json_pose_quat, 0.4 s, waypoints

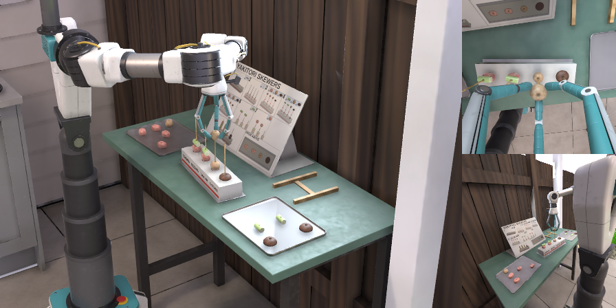R 414 -197 181, 0 -1 -100, -46 -89 1, 27, tips 0 -21 199, 16 9 199, -18 10 199. Base. Camera -357 -2137 1156, 35 82 -45, 92 -40 -1
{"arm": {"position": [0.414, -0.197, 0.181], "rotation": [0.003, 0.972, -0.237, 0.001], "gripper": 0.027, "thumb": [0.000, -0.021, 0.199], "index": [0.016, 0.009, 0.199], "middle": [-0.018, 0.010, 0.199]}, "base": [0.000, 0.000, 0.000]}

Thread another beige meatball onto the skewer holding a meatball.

{"arm": {"position": [0.412, -0.197, 0.107], "rotation": [0.003, 0.972, -0.237, 0.000], "gripper": 0.012, "thumb": [0.000, -0.017, 0.198], "index": [0.010, 0.006, 0.198], "middle": [-0.013, 0.007, 0.197]}}
